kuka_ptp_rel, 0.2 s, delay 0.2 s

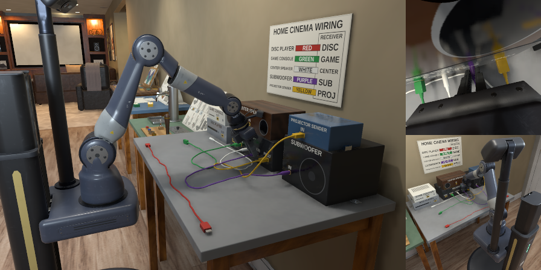R joints 8 34 84 6 33 -12, 623 -65 49, 48 -1 -88, -1 -100 0, 11. Torso joints 378. Base. Camera 31 -1000 420, 36 89 -26, 93 -38 -1

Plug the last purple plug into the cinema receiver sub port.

GRIP(25.0)
